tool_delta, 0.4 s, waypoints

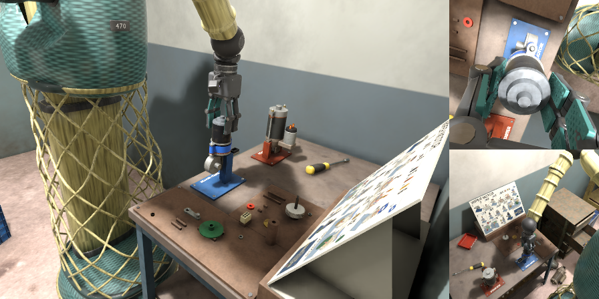R 10 292 774, 0 100 0, -76 0 65, 55. Base. Camera 490, 3 43 90, 100 -6 0

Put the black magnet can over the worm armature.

R500500504500500500490 B500500500
